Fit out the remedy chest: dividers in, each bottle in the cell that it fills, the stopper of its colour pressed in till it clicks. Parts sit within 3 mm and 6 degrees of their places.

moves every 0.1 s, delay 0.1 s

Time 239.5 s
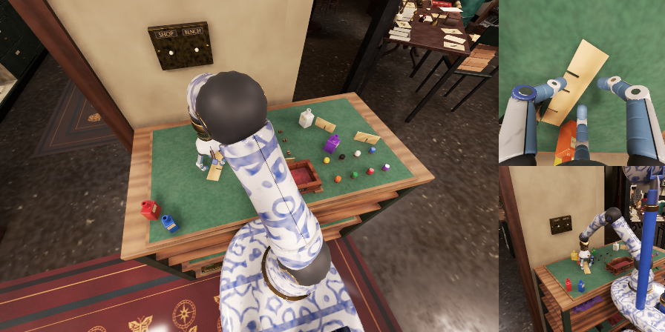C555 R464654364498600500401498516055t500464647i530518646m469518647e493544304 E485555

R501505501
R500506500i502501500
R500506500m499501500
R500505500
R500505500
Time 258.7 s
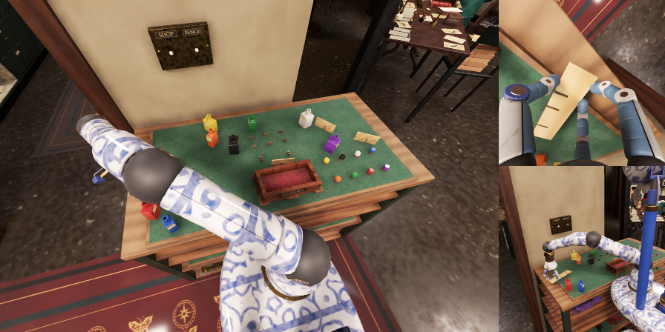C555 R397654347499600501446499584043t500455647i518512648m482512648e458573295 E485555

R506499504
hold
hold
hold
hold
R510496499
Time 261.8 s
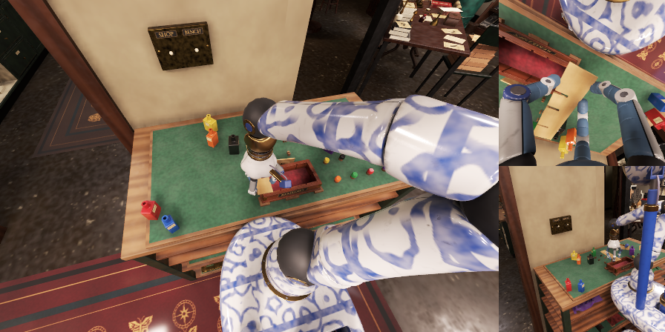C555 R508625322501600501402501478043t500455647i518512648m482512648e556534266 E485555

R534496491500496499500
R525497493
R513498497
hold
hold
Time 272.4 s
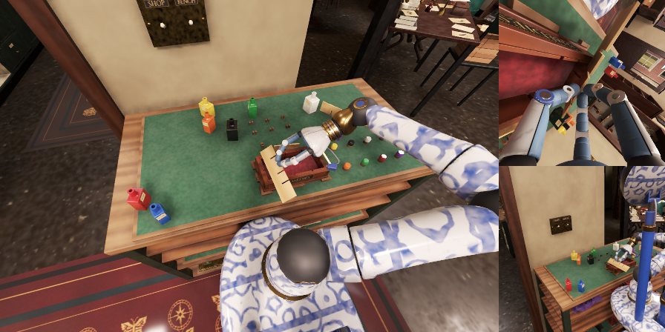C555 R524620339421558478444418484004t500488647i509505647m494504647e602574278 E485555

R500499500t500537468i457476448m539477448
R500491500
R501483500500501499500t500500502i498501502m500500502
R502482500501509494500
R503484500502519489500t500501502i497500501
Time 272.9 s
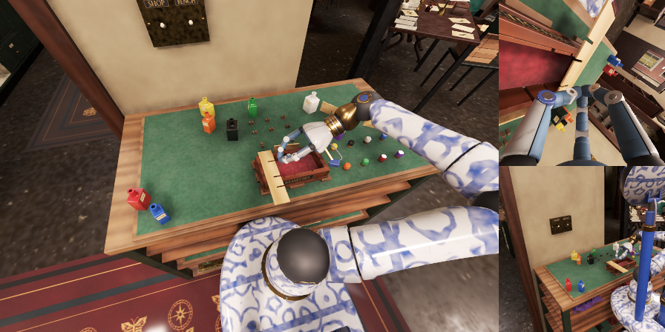C555 R524615339422559481442420486000t500492646i507502647m495503646e601572277 E485555

R504488499501524486500t500505498i493497496m506496496
R505493500500526484500t500514492i481490487m519489487
R504498501499521487500t500507496i489494494m510494494
Rt500504498i493497497m506496497
Rt500503498
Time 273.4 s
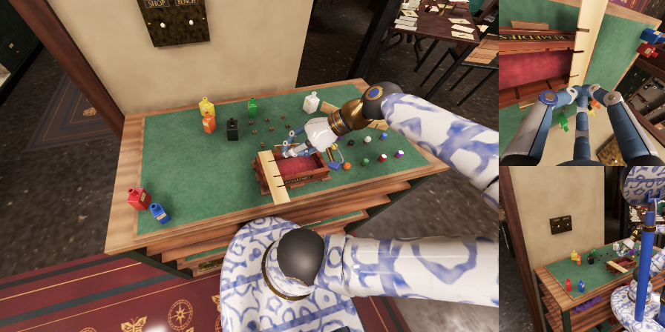C555 R527611340438578510423437512000t500492647i507503647m495503647e586553257 E485555

Ri494497496
R499506499500497502500t500500498i497499497m502498497
R499511498501493505500t500492500i506504499m493504499
R499514499501488508500t500486500i513509499m485508499
R499514499500484511500t500486500i514509500m485509500
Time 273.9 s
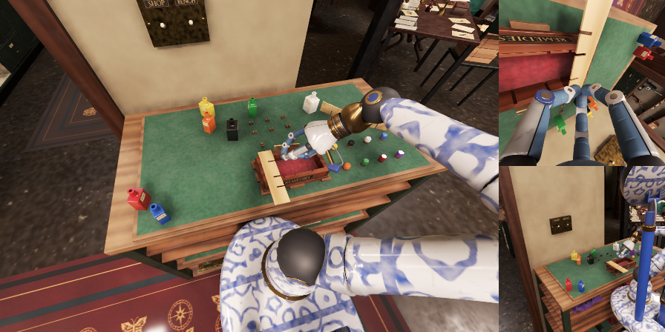C555 R526613340433574506426433506005t500488646i509504646m492504646e588555258 E485555

R500513500500484511500t500491500
R500512500500486509500
R499511500499488508500i501501500m499501500
R499511500499490507500
R500511500499493504500
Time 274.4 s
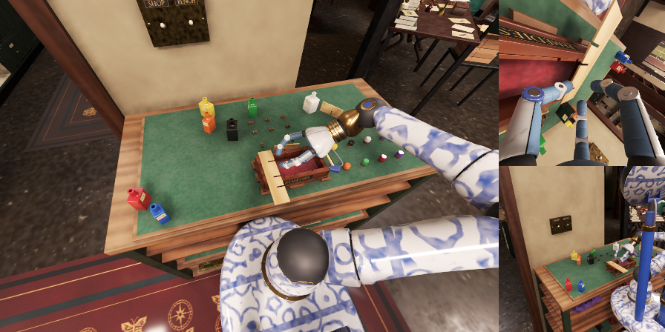C555 R526619339421560485441420489032t500476647i521512647m479512647e600570271 E485555

R500510500500497502500
R500510500
R500510500
R500510500
R500510500
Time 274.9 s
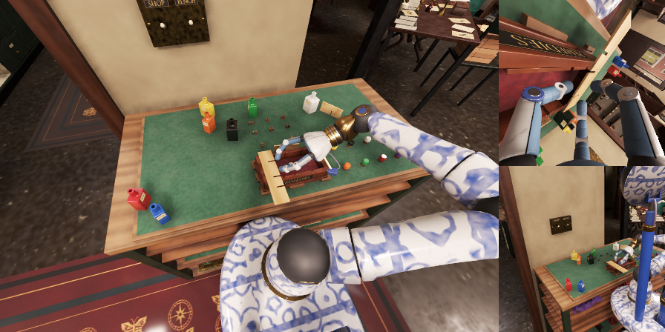C555 R526624339420557481444418486032t500476647i521512647m479512646e603575276 E485555

R500507500
hold
hold
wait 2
R496501499
R492501498
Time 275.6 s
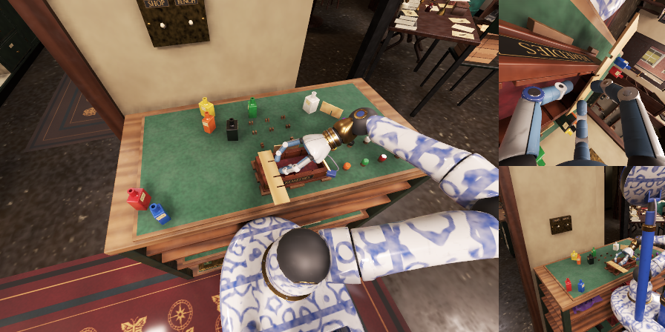C555 R526626339420557482444418487032t500476647i521512647m479512646e604576276 E485555

R491501498
R492501498
R493501498
R493501498
R493501498
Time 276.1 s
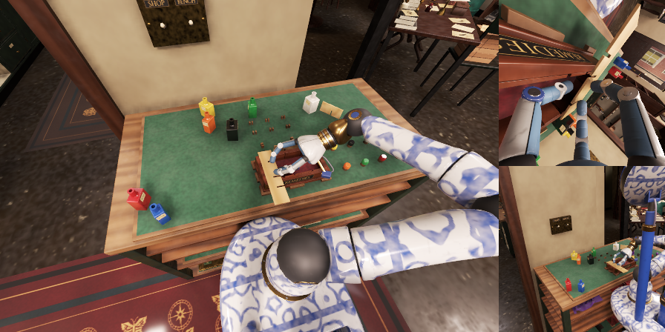C555 R521626338420557481444418486032t500476647i521512647m479512646e603575277 E485555

R493501498
hold
hold
hold
R500499500t500505500i496498500m504498500
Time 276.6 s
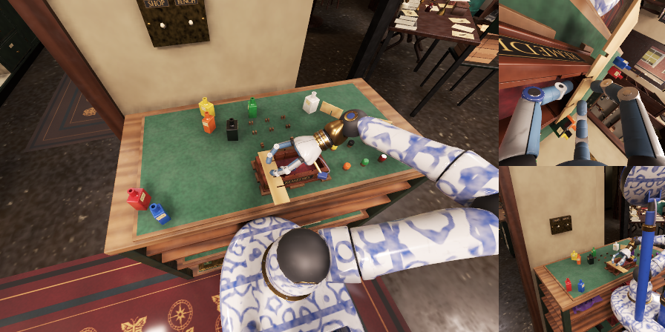C555 R519626337420557482444418486032t500476647i521512647m479512646e603575277 E485555

R500498500
R500496501t500505500i496498500m504498500
R500495501t500505500i496498500m504498500
R500494500t500505500i496498500m504498500
R500493500t500505500i496497500m504497500
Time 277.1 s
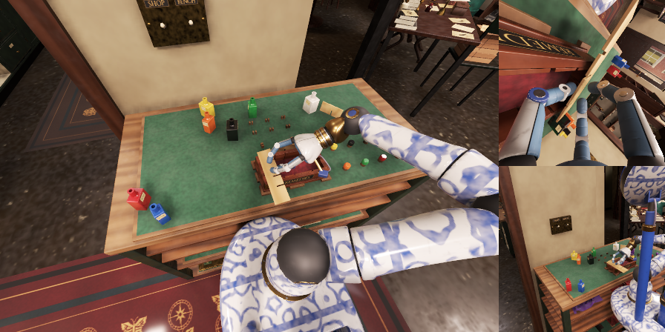C555 R519624337420557482444418486020t500483647i516509647m484509647e602574277 E485555

R499494500t500505500i496497500m504497500
R499496500t500505500i496497500m504497500
R499497499t500505500i495498500m505498500
Rt500501500i495498500m505497500
Ri499500500m505497500
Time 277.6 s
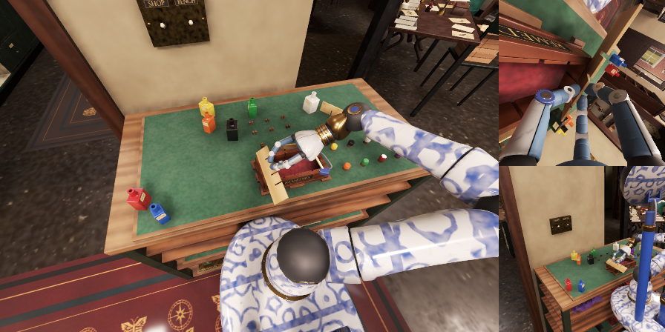C555 R518621337420557482444418486008t500489647i510506647m489507647e602573276 E485555

Rm505496499
Rt500503499i498498499m502498499
Rt500520489i477486484m522487483
Rt500535474i461477460m537478459
Rt500543460i457474439m542474438
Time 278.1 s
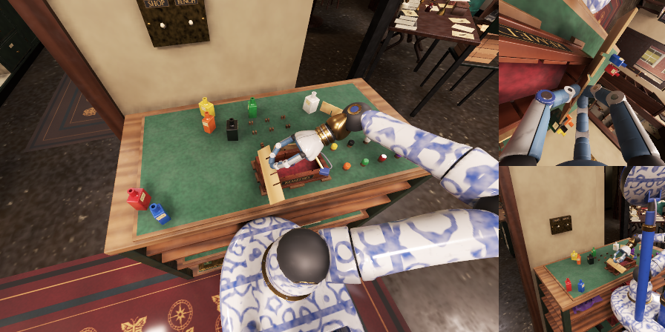C555 R518621337420557482444418486000t500490647i506504646m495504646e602573276 E485555

R500500501t500541461
R503495501i459475441m542475440
R507489501t500540463
R510488502i459474442
R512489505
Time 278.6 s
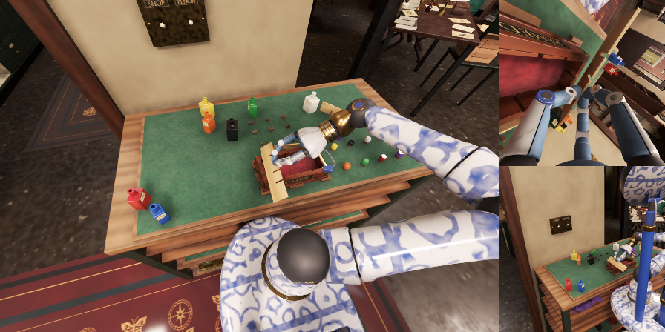C555 R520617338420558482444418486000t500492645i504505644m496505645e601572275 E485555

R515491506
R516492506499501499500
R515494505500509494500
R512495504500518488500
R508495502499523484500
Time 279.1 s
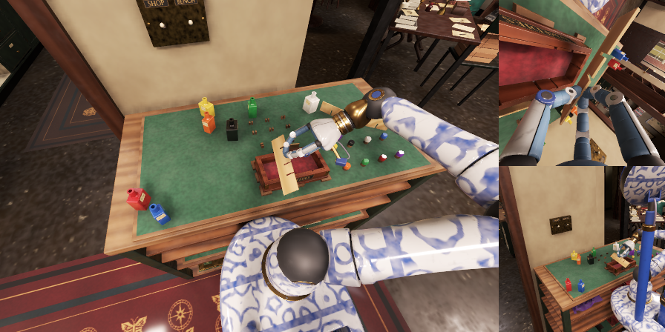C555 R529612341423563489438422492000t500492645i504505645m496505645e600569271 E485555

R505497502498525483500
R504498501496526483500
R504499501494525484500
R504499502492525485500
R504499502491525486500
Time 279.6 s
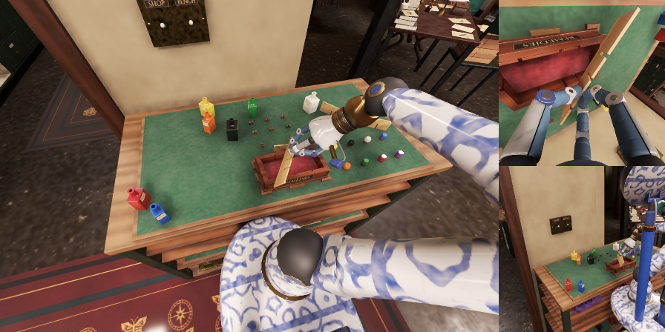C555 R533611343449584515422446532000t500492645i504505645m496505645e579548254 E485555

R504500502490524487500
R505500503489524488500
R505501503487525490500
R504502503486525491500
R504503504485525492500
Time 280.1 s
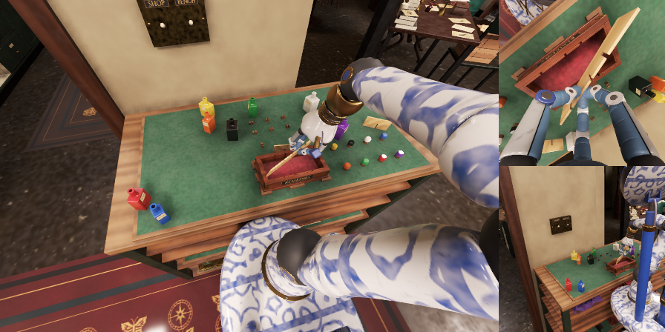C555 R536611344477597513439476575000t500492645i504505645m496505645e555535255 E485555

R505504503485525493500
R507507503486521495500
R507508503488517497500
R504506502493510498500
hold
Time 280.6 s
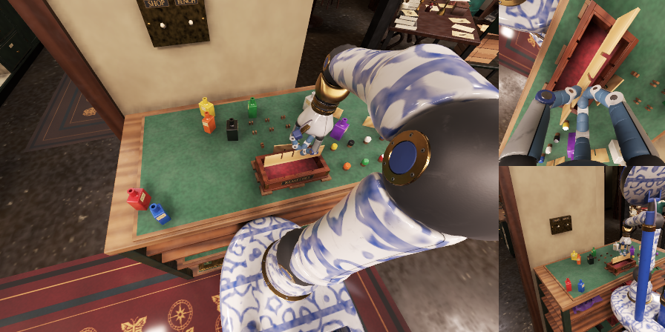C555 R540613345489599494473503596000t500492645i504505645m496505645e538529270 E485555

R501501500
hold
R500501500
R500501499500501500500
R500501500
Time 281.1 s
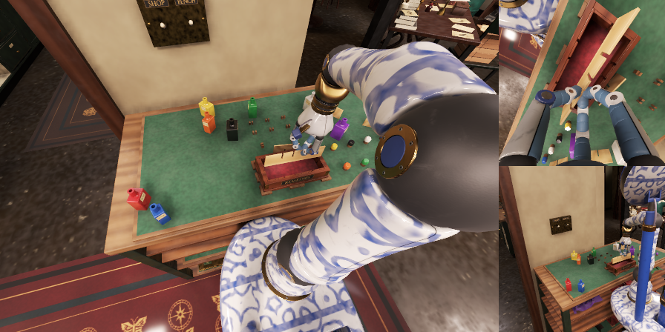C555 R540613345489599494474503596000t500492645i504505645m496505645e536529271 E485555

hold
R500501500501500500500
R500504498504500501500
R501506497506500501500
R501506497505500501500
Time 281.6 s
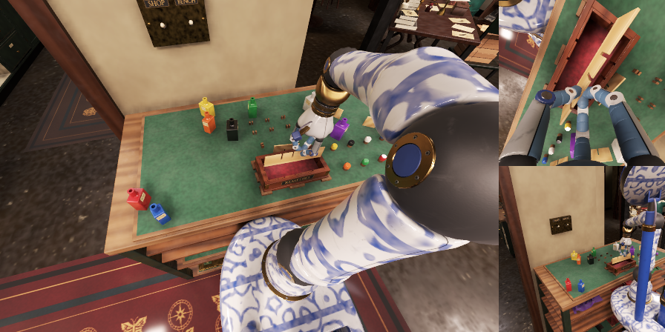C555 R540614344489599498474499597000t500492645i504505645m496505645e538529269 E485555

R500505499
R500506501
R500507501
R501506500
R502504500500500499500
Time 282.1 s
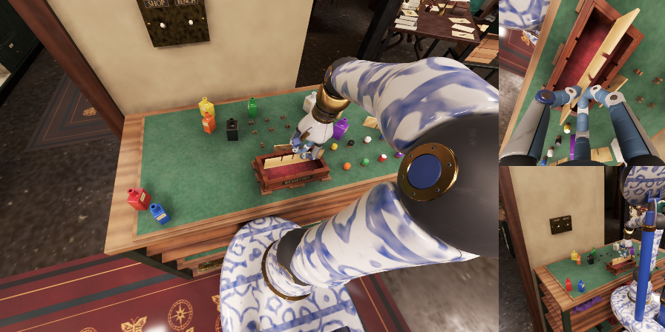C555 R540617344488599501474496597000t500492645i504505645m496505645e540530267 E485555

R501505500500500498500
R500507500501500497500
R500508500501500497500
R499506500501500497500
hold
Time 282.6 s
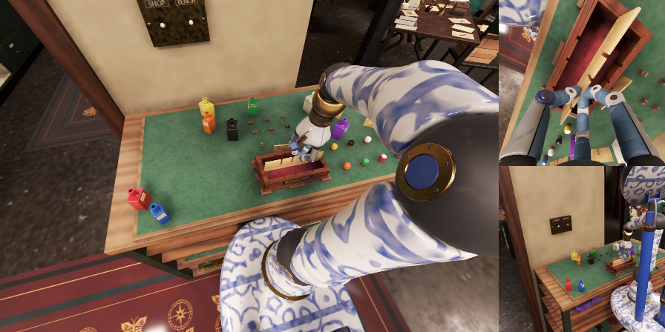C555 R540620344492600502474496596000t500492645i504505645m496505645e540530267 E485555

R500502500
hold
hold
hold
R500506500
R500511500500500499500
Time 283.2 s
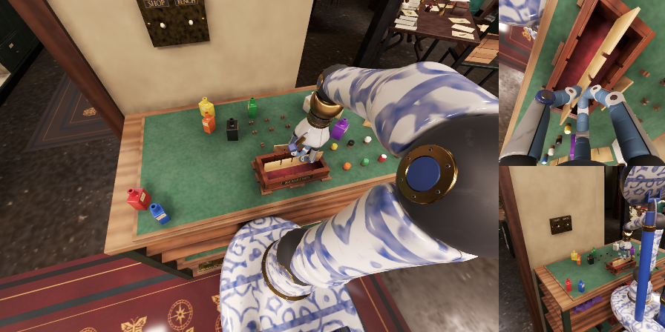C555 R540621344493600502474496596000t500492645i504505645m496505645e540530267 E485555

R500512500
R500510500
R500508500
R500506501
hold
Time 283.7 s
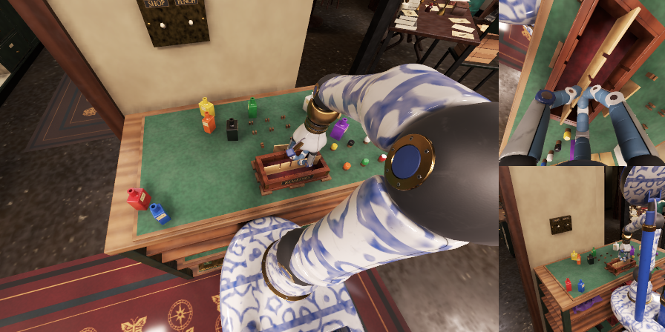C555 R540625344494600502474497596000t500492645i504505645m496505645e538529269 E485555

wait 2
Rt500523484i473483475m527483475
Rt500501500i499500500m501500500
Rt500499500i501500500m499500500
Rt500499500i501501500m499501500
Rt500499499i501500499m499500499
Rt500498499i501500499m499500499
Rt500495500i505502500m494502500
Rt500493501i506502501
Rt500495501i506502501m494502501
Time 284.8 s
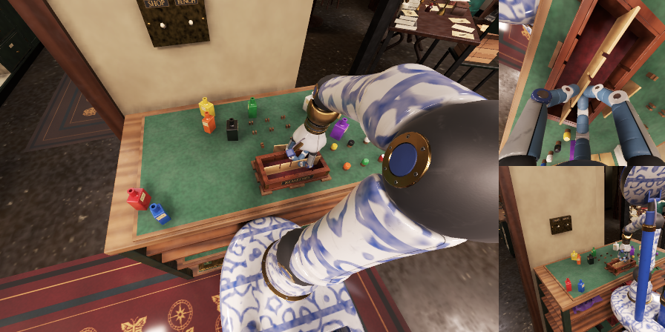C555 R540626344494600502474496596007t500487645i508507645m492507645e537529270 E485555

Rt500499501i504501501
R500495500
R500483500
R493479510498502499500
R480483526496505497500m499500500
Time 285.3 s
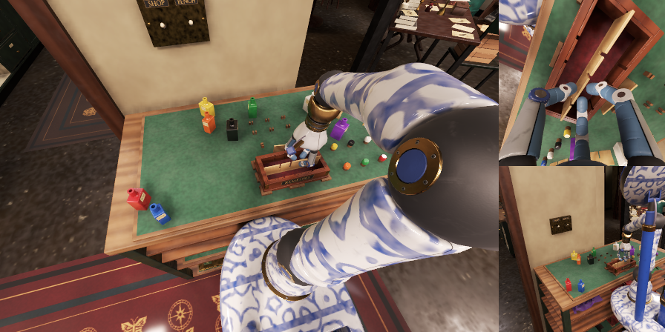C555 R540622344494600502474496597017t500483647i514509646m486509646e539530268 E485555

R470491538494507495500
R467499541494508495500
R473508534496506497500
R484515521
R493513510
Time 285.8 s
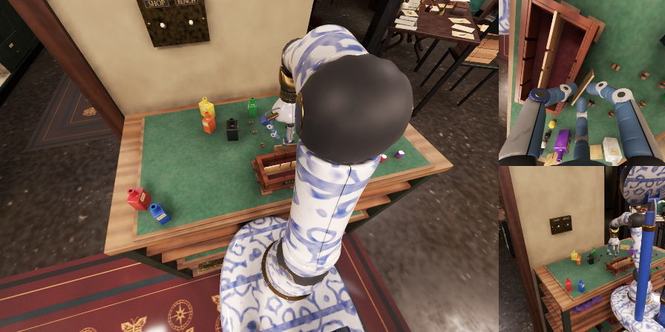C555 R526618361501600493486507599018t500483647i514509646m485509646e520531288 E485555

R498507503
hold
hold
R500501500500500500500
hold
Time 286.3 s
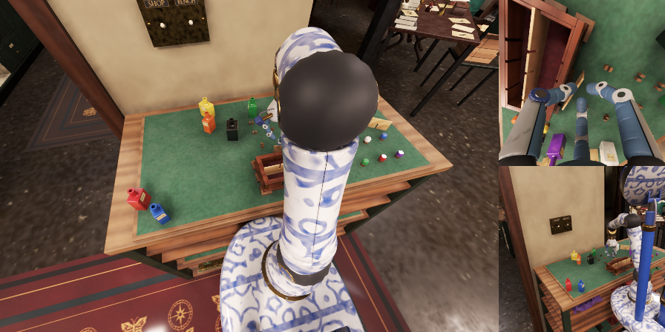C555 R524621364501600493486507599018t500483647i514509646m485509646e518532292 E485555

hold
hold
R501506500
R502511499
R501513499
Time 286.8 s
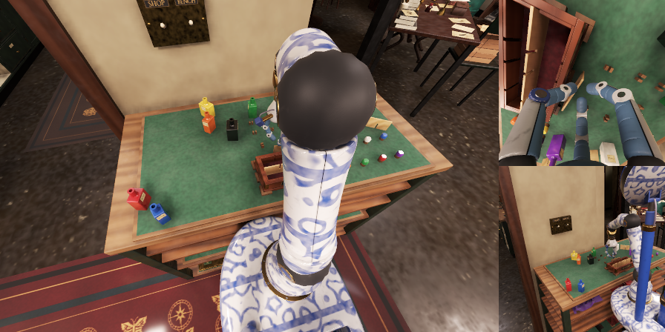C555 R524623364501600493486507599018t500483647i514509646m485509646e517532292 E485555

R501512500
R500511501
R500510500
R500506500
hold
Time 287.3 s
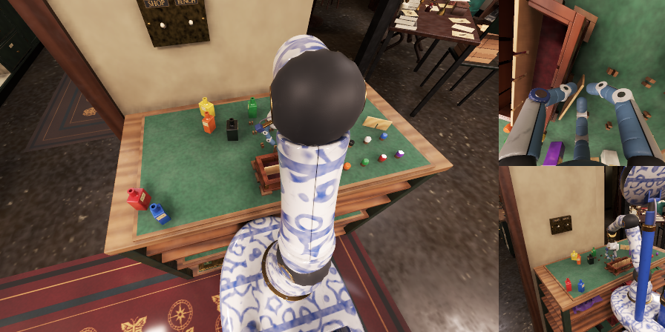C555 R525628364501600493486507599018t500483647i514509646m485509646e516533294 E485555

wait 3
R501502499t500506499i497498500m504498500
R501502498
Rt500505500i496497500m504498500
Rt500504500i496497500m504497500
Rt500500501i496497500m504497500
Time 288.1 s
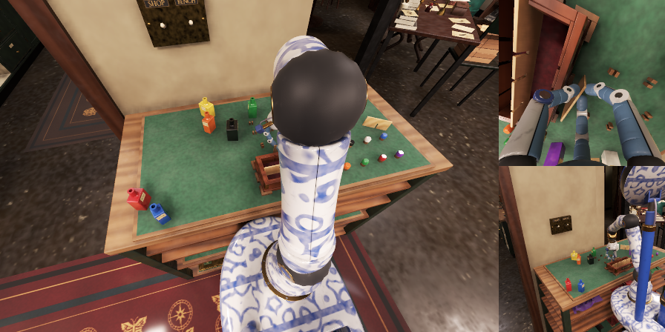C555 R525628364501600493486507599009t500488647i511507647m489507647e516533294 E485555

Rt500499500i496497500m502498500
Ri495497500m499500500
Ri495497499
Rt500510495i489493493m511493493
Rt500528482i471482472m532481473
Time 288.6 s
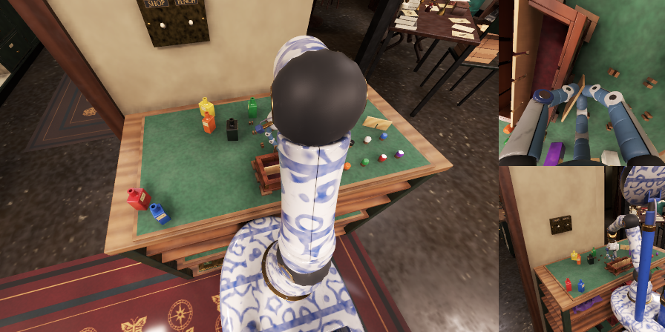C555 R525628364501600493486507599005t500487647i506504647m490506647e516533294 E485555

R500500500t500540466i461476448m543475448
R500491500t500542461i459475439m543475440
R500481500500498500500t500541463i459475440m542475442
R501474498500489500500t500540464
R501471495501479499500
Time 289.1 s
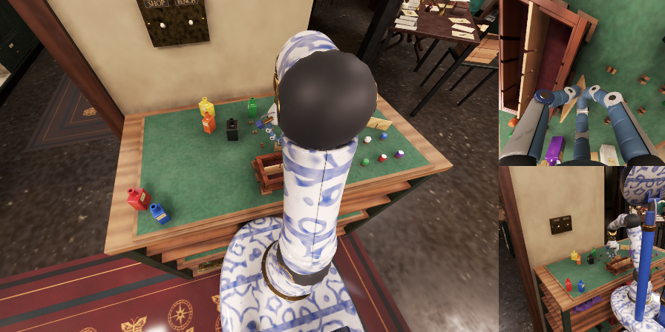C555 R525622363501600493482507598000t500491645i504503645m495504644e518532292 E485555

R502473492502469499500
R503477488501462499500
R505482484501460499500
R506486481502460499500
R507491478502460499500
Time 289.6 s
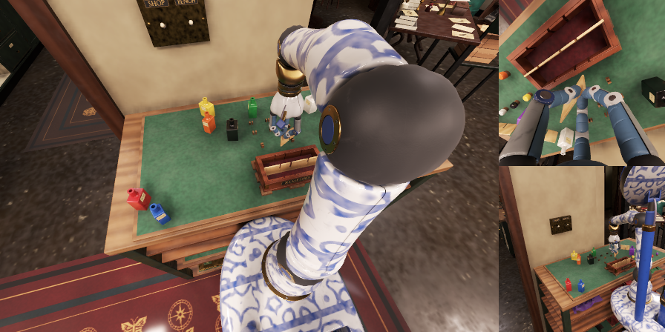C555 R527609357506600499426505567000t500491645i504503645m495504644e527529280 E485555

R507495476501461499500e533502470
R508499475501461500500e537505470
R509501475501461501500
R510503472501466500500
R510506470501473500500
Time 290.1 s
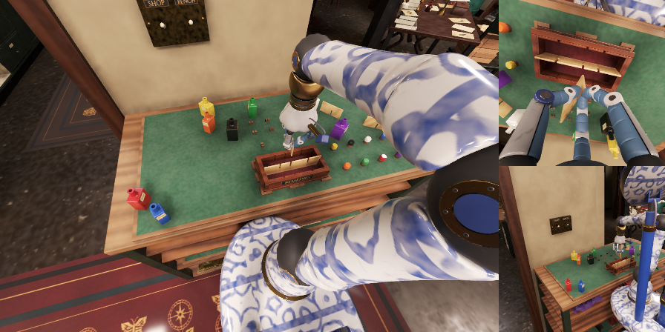C555 R531607344503600506400503499000t500491645i504503645m495504644e545531263 E485555

R507510476500485500500
R504513486
R502510494499500500500
hold
R500501500500500500500
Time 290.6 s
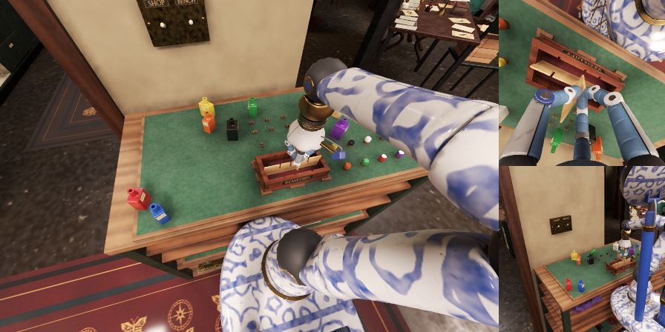C555 R534611335502600507402503480000t500491645i504503645m495504644e556536253 E485555

hold
hold
hold
R500507500499497504500
R500512500498495507500
R501513501498496505500
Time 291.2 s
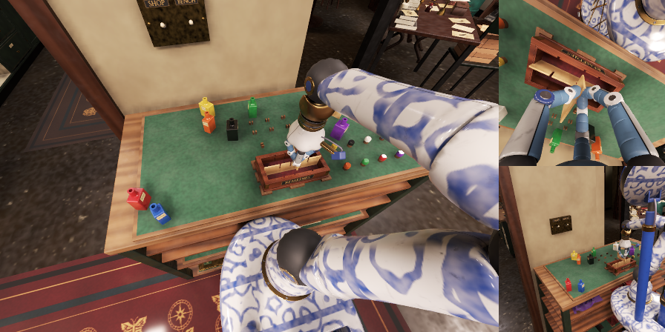C555 R534612335499600507403501478000t500491645i504503645m495504644e557536254 E485555

R500511500
R500509500
R500507500
R500505499
R501503498499500499500
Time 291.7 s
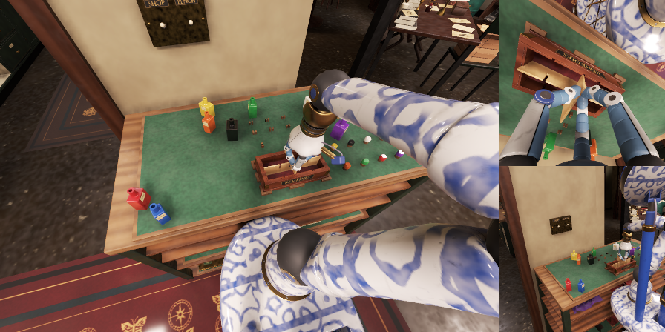C555 R534617335495600505403496474000t500491645i504503645m495504644e557535256 E485555

R500504500497500499500
R499506503495500498500
R500507503495500499500
R500506502
R500504500
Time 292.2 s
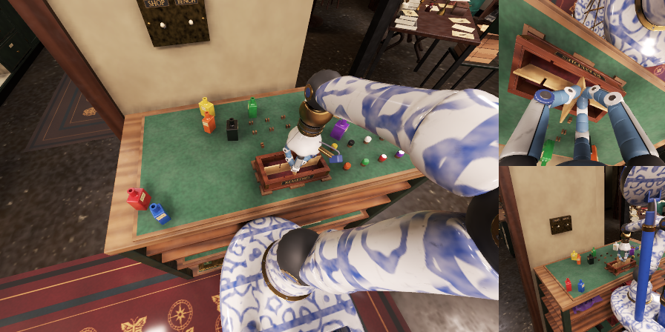C555 R534619335496600499403496474000t500491645i504504645m495504644e553533260 E485555

hold
hold
hold
hold
R500507501501500500500
R500511501
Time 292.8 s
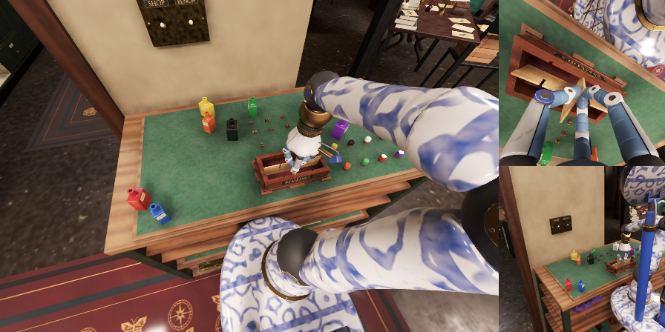C555 R534620335496600498403496474000t500491645i504504645m495504644e553533261 E485555

R500511500501500500500
R500510500
R500508501
R500506501
R500504500
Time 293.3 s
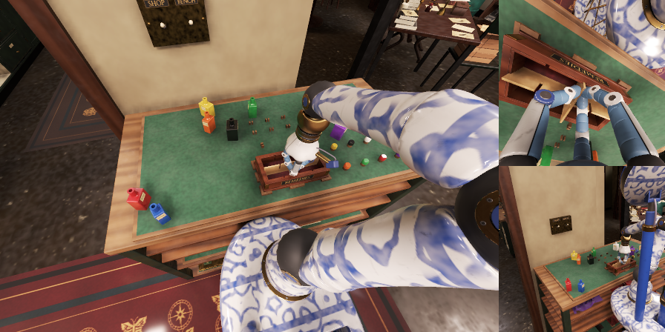C555 R534625335496600499403496474000t500491645i504504645m495504644e552533262 E485555

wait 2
Rt500523485i473484475m527484476
Rt500500499i499500500m501500500
Rt500499500i501500500m499500500
Rt500499500i501500500m499500500
Rt500499500i501500499m499500499
Rt500498499i501500499m499500499
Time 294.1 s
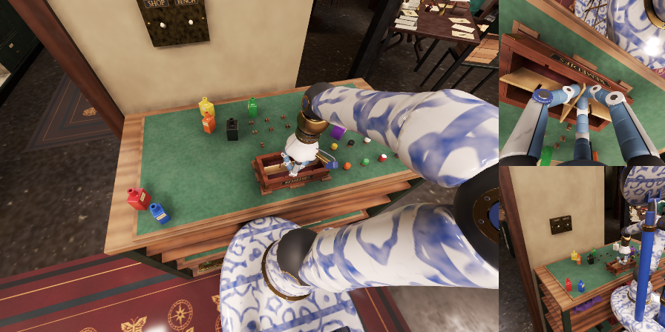C555 R534626335496600500403496474003t500488645i506505646m492506646e551533262 E485555

Rt500495500i508503500m495502500
Rt500493501i508503501m493503501
Rt500495502i509503502m492503502
Rt500500501i509503503m492503503
Ri510503503m491503503
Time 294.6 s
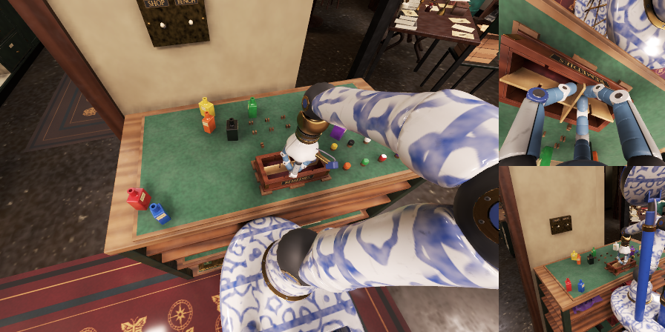C555 R534626335496600500403496474013t500481647i509507644m489507645e552533262 E485555

Ri511503504m491503503
Ri512503504m490503503
hold
Ri513504505m490503503
R500501500i513504505m489503504
R500495500i514504506m489503504e502492501
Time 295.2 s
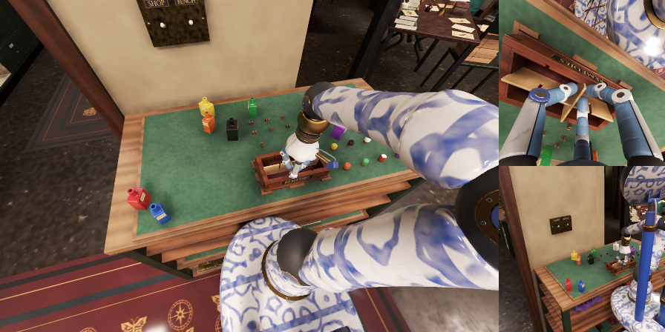C555 R534625335496600500403496474014t500483646i511508644m487508645e552533262 E485555

R500487501i512504505e502483502
R499480501i500500501e501479500
R499475500i493498498m501500500e502480497
R500476500i492497497m506498498e502480498
R500481501i494498497m507498498e501479499
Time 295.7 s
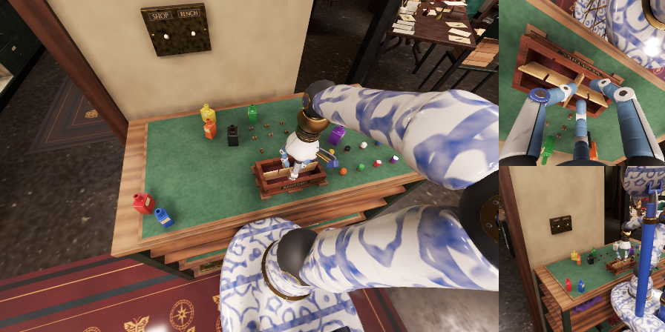C555 R534624335496600500403496474026t500483647i519510649m479511649e553534261 E485555

R500482500e500480500
R500482500m503499499e500480499
R500485500i499500500e499480501
R500492500e499484502
hold
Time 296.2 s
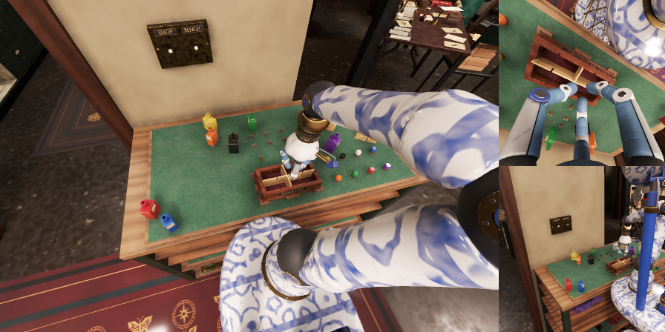C555 R534625335496600500403496474018t500483647i515509646m485509647e552534262 E485555

hold
hold
hold
R501501501t500499500
R508502507500501500500t500495500i504502500m496502500
